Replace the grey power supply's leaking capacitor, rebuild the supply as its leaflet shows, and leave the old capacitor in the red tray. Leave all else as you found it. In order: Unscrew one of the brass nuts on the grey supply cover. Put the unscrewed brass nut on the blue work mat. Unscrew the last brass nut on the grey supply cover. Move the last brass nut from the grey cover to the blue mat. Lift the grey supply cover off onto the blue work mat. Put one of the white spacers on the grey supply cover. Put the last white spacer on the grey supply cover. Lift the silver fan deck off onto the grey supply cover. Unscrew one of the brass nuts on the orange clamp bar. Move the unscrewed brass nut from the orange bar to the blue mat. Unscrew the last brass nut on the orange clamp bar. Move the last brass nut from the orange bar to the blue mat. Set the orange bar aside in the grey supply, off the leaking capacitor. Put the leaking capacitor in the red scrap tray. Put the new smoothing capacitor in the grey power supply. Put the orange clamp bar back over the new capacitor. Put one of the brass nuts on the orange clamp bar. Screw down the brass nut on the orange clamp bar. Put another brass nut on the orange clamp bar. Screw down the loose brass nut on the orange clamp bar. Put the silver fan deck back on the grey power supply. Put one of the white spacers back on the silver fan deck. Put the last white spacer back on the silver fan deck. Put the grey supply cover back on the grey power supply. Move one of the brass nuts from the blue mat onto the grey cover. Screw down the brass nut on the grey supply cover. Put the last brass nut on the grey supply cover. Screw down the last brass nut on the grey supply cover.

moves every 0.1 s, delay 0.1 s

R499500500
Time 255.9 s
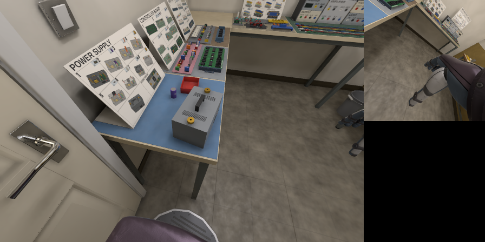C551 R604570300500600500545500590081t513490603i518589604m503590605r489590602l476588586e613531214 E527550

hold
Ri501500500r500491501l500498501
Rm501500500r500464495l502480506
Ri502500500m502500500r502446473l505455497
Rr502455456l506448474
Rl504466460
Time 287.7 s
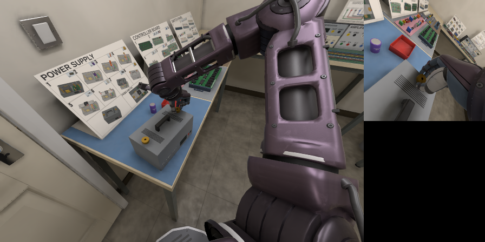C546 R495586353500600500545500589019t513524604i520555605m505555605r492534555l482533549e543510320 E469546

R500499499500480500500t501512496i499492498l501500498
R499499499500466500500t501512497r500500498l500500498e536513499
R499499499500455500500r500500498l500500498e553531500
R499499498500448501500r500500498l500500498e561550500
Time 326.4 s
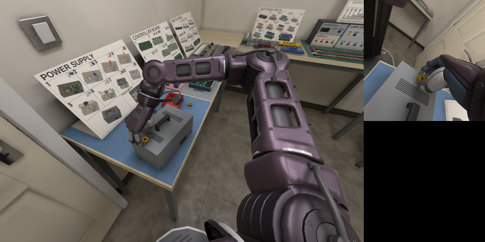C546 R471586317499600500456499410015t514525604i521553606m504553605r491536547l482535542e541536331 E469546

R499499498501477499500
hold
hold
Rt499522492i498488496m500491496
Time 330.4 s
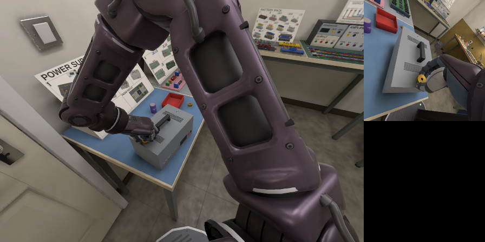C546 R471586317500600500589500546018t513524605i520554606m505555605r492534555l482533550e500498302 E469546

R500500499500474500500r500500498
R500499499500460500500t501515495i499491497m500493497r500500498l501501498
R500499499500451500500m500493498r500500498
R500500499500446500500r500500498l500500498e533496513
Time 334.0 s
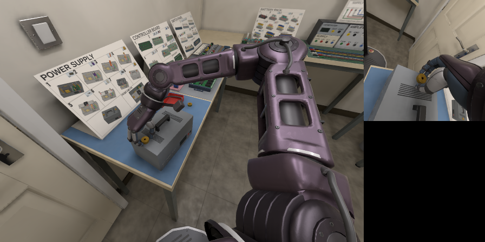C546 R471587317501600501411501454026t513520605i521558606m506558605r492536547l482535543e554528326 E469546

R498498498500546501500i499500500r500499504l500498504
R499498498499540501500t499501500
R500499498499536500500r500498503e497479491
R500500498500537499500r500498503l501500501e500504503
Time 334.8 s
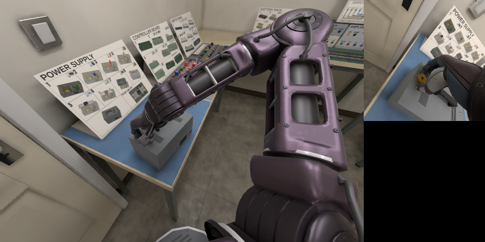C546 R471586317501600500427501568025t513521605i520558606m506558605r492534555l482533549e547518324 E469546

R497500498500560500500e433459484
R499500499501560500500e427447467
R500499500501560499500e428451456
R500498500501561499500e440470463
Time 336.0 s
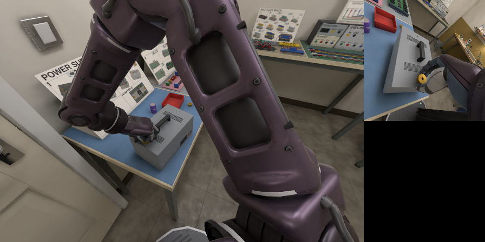C546 R471586317500600500590500544025t513520605i520558606m506558605r492534555l482533550e498498300 E469546

Rt500503500i500498500m500499500
R500500499t500506500i500494500m500495500
R500500499500499500500t500506500i500494500
Rt500506500i500493500m500497500
R500500499500498500500t500506498i500497499
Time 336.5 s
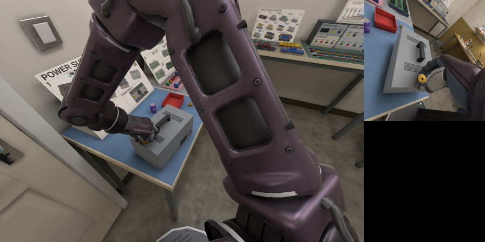C546 R471586317500600500589500545019t513523605i520555606m506555606r492534555l482533550e499497300 E469546

Rt501511496i499495498m499496498r500500498l500500498
R499500499500496500500t501516494i499493497m499494497
R499500499500487500500t501516495r500500497l501500498
R500499499500474500500i499492497m500493497l501500498
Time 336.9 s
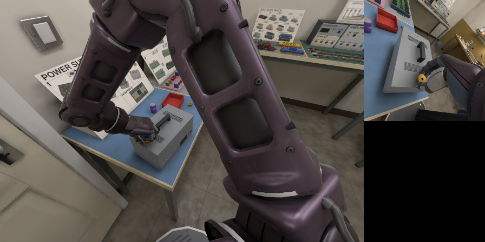C546 R471586317500600500587500549017t513525604i520554606m505555605r492534553l482533549e499497300 E469546

R500499499500460500500r500500498
R501499499500451500500t500511497i499495498m500495498r500500498l500500498e525492506
R501499499500445500500t500512497i499495499r500500498l500500498e538501522
R500499499500445500500t500514496i498493498m500494498r500500498
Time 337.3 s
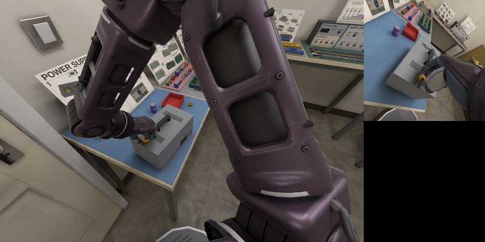C546 R471586317500600500548500588017t514525605i521554605m505555605r492534551l483533546e509495303 E469546

R500499499500444501500t499516495i498492498r500500498l500500498e549510527
R500499499500444501500r500501498e559521533
R500500499500444501500l500501498e571541542
R500500500500444501500m500493498e576556541
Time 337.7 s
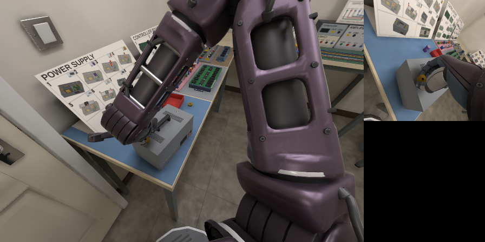C546 R471586317500600499473501596017t513525605i520554605m505555605r492534549l482533544e530503316 E469546

R500499500500444500500e572555528
R500499500501445500500r499501499l500501499e559544513
R499500500501447500500
R500500500500451500500
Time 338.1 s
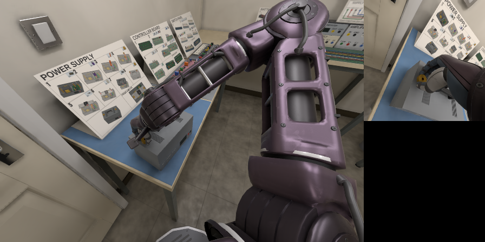C546 R471586317501600500414501552017t513525605i520554605m505555605r492535548l482534543e553520323 E469546

R499500501500455500500e517514500
R498499501500458501500e511525506
R499499501499458501500
R499500501499455500500
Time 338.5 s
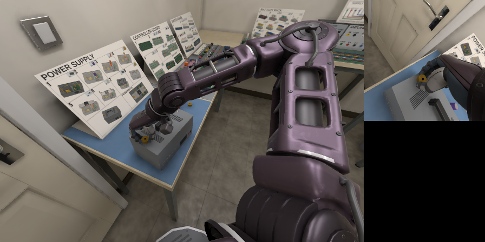C546 R471586317501600501400501500017t514525605i520554605m505555605r491535547l482535543e558525324 E469546

R498500500499450499500t498515495m500493497r500501499
R498500499499446499500
R498500499499444500500e465516513
R498500498499443500500
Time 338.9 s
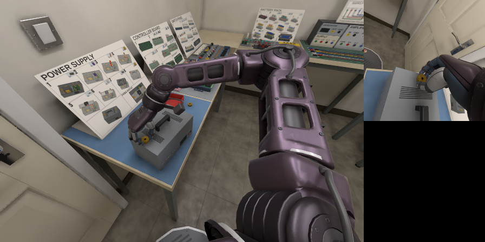C546 R471586317500600501427501432016t513526604i520555606m505555605r491536547l482535543e549537330 E469546

R498500498499444499500e453498507
R498499498499458499500e463489502
R498499498499479499500
hold
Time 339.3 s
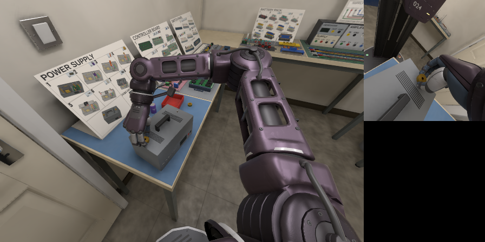C546 R471586317499600500482500402016t512526604i520555606m505555605r492536547l482535542e537535331 E469546

hold
hold
hold
hold
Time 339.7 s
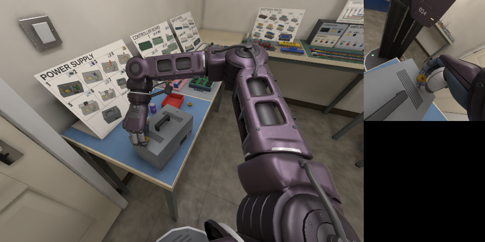C546 R471586317500600500484500401017t512525604i520554606m505554605r492536547l482535542e536535331 E469546

R498499497
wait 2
R499499497500502500500t500513496m500495498
R499499497500507500500t500506498i499497499m500498499
R499499498501526500500t500499500i500501500m500501500
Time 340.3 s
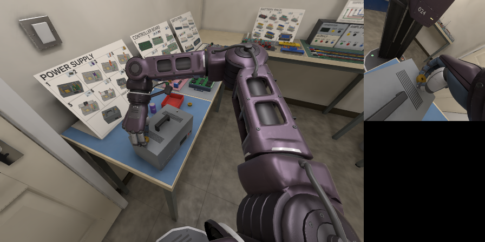C546 R471586317500600500482500402017t512524604i520554605m505554605r492536547l482535542e536535331 E469546

R499499498501545500500t500498500i500503500m500503500e536493494
R500499498500557500500t500497500i500504500m500504500
R500499498500559501500m500503500e540481486
R500499498500556501500m500501500
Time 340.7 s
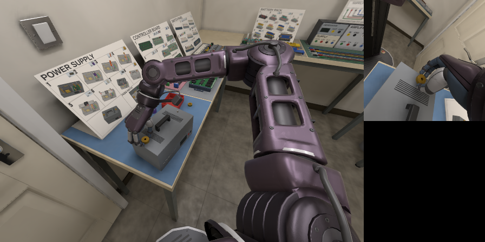C546 R471586317501600501423501437024t512521605i520558605m505557605r492536547l482535542e551531328 E469546

R499499498500552501500r500499502l500500501e518466482
R498499499499547501500t501500500r500499503l500499503
R499499498499540500500m500501500r500498506l501498506
R500499498499536500500r500500504l500499505e496478490
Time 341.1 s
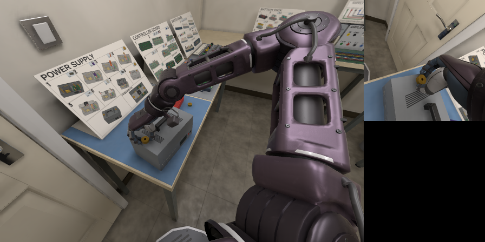C546 R471586317500600500400501495025t512520604i520558605m505557605r492535550l482534545e554516321 E469546

R500500498500537500500r500500502l500500502e499501501
R499500500500544500500r500500502l500500501e497521512
R498499502500551501500l500500501
R498498501501557501500l501499502
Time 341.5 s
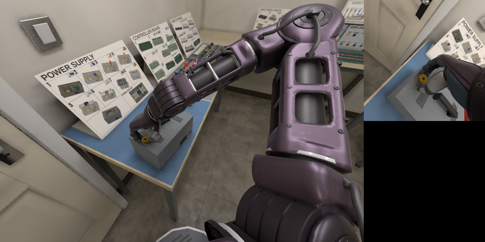C546 R471586317501600499414501551026t512520604i520558605m505559605r492534553l482533548e552519323 E469546

R497498499501559500500r500500502l500500501e447479500
R497499498500559500500l500500501e434461485
R498500499500559500500l500500501e427448467
R500500499501560499500e427449455
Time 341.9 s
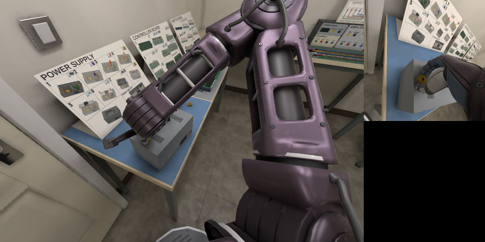C546 R470586317500600499475501597026t512520604i520558605m505559605r492534555l482533550e528506318 E469546

R500499500501561499500e438469461
R500499500500561499500e449485470
R500500500500560500500e457494476
R500500499500560500500e462497478
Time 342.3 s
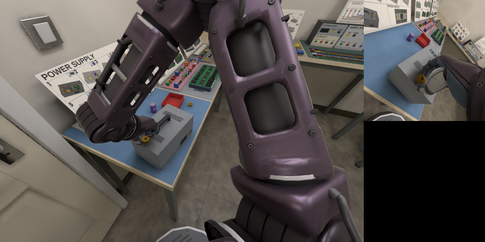C546 R471586317500600500555500584026t512520604i520558605m505559605r492534555l482533550e507497305 E469546

R499499498500556499500e467500479
R498499498500536500500
R499499499500515500500
hold
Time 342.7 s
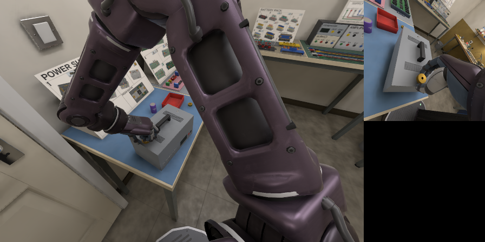C546 R471586317500600500589500545026t512520604i520558605m505559605r492534555l482533550e499497300 E469546

R501500499
hold
hold
hold
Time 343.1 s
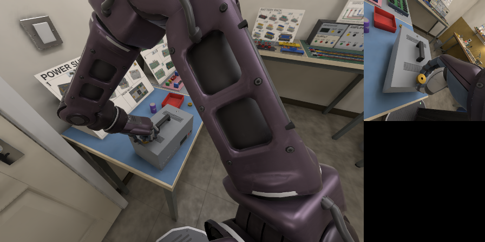C546 R471586317500600500590500544026t512520604i520558605m505559605r492534555l482533550e499498300 E469546

R500500500
hold
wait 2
Rt500505500i500494500m500496500
R500499499500499500500
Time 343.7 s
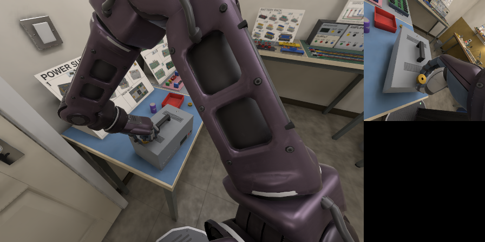C546 R471586317500600500590500544026t512520604i520558605m505559605r492534555l482533550e499498300 E469546

R500499499500498500500t500505500i500494500m500496500
Rt500499500i500499500m500496501
R500500499500499500500m500496500
R500500499500497500500t500505499i499496499m500499500e499497496
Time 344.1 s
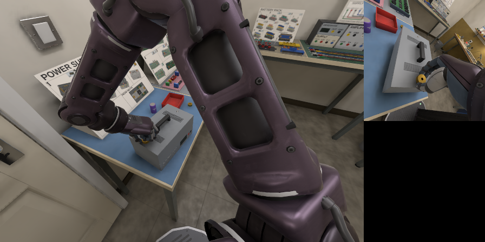C546 R471586317500600500589500546020t512522605i520555606m505554606r492534555l482533550e499497300 E469546

R499500499501487500500t501511497i499493498m500498498r500500498l501500498
R499500499501474500500t501513497i499493498m500498498
R500500499500460500500i499493498m500496498r500500498
R500499499500450500500r500500498l501500498e528494510
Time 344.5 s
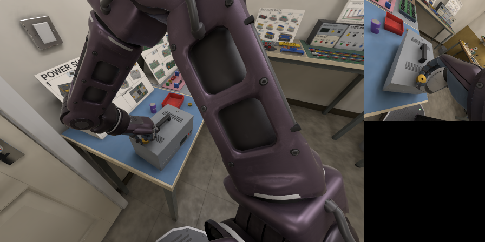C546 R471586317500600500580500560017t513524604i520554606m505554605r492534554l482533549e500496299 E469546

R500499499500445500500r500500498e539502524
R500500499500444500500t500513496i499492497m500495498r500500498l500500498e547510533
R499500499500444501500t500514496i499491497r500500498l500500498
R499499499500444501500t500515496m500494498r500500498e556518530
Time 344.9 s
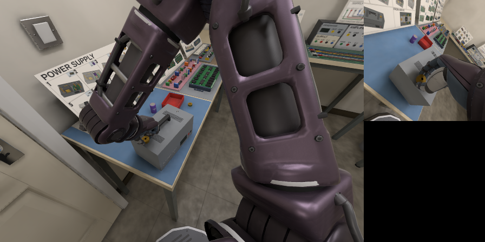C546 R471586317501600500511500599017t513524604i520553605m505554605r492534551l483533547e518497309 E469546

R499499499500444500500r500500498l500500498e567535537
R499500499500444500500t502514496r500500498e573553539
R500500500500445501500e570553527
R500499500500444501500e560545513
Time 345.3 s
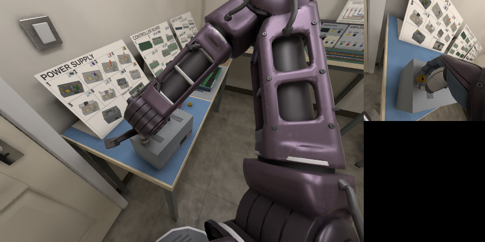C546 R471586317501600499439501579016t512525604i521553605m505554605r492534549l482533545e544513322 E469546

R499500499501448500500t502511497i498493498m500495498r500501499l500501499
R499500499501451500500t501513496i498492498
R499500499501455500500t501515496i498491498m500494498e517515501
R499499499500456501500r499501499l500501499e512526506
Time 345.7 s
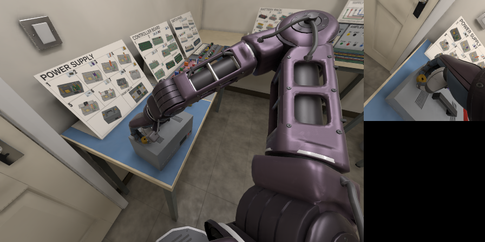C546 R471586317501600500405501530017t513525605i520553605m505554605r492535548l482534544e555520323 E469546

R499500500500457501500
R500500500500454500500t502515495
R499500499500450500500
R499500499500445500500
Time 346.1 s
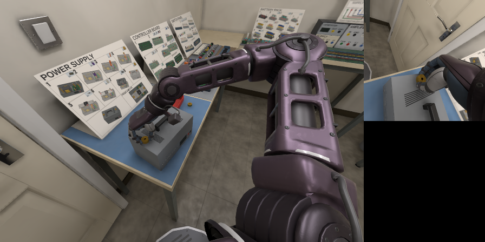C546 R471586317501600500407501463016t513525605i520553606m505554605r491536547l482534543e555532327 E469546

R499500499500443500500e466516513
R499500498500443500500
R499500498500444500500e456496506
R500500498500458500500e465490502
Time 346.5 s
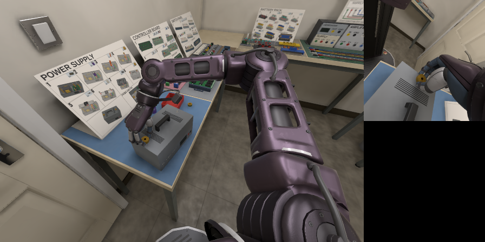C546 R471586317500600500450500414016t514525604i520553606m505554605r491536547l482535543e545537331 E469546

R500500498501478500500t499515496r500501499l500501500
R500500499
R500500499
hold
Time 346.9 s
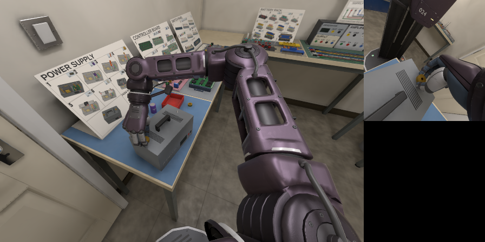C546 R471586317500600499485499401016t513524605i520553606m505553605r491536547l481535543e536535331 E469546

R499500499500501500500t500510497i499494498m500496498
R499500499500503500500t500502500i500499500m500499500
R500500499500511500500t500498500i500502500m500502500
R500500499501530499500t500497500i500504500m500504500e525494496
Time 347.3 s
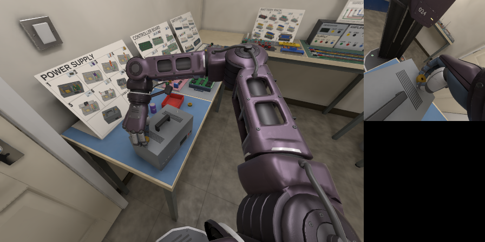C546 R471586317500600499482499402018t512523605i521554606m505554605r491536547l481535543e537535331 E469546

R500500499501548499500t500496500i500505500m500505500
R500499499500557500500e542487489
R500498498500558501500t500498500i499503500m500501500r500500501l500500501
R499499498500555501500r500499504l501497503e529475484
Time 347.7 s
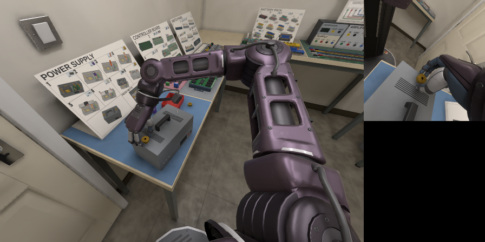C546 R471586317501600500427501431027t512520605i521559606m505559605r491536547l481535543e552530327 E469546

R498499498500552501500t500501500i499500499r500497504l500499503
R498499498500546501500i500499499r500499504l501498504e503457480
R499498498500540500500e496462483
R500499498499536500500r500500502l500500502e496480491
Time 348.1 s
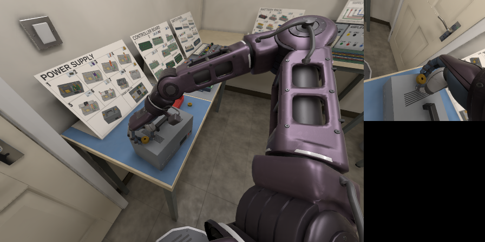C546 R471586317500600501401500485026t512520605i520559605m505558605r491534551l481534546e555519322 E469546

R500500498499537500500r500500502l500500501e499503502
R499500500500544500500l500500501e496519512
R498499501501551500500r500500502l501500501
R498499501501556501500l501500501
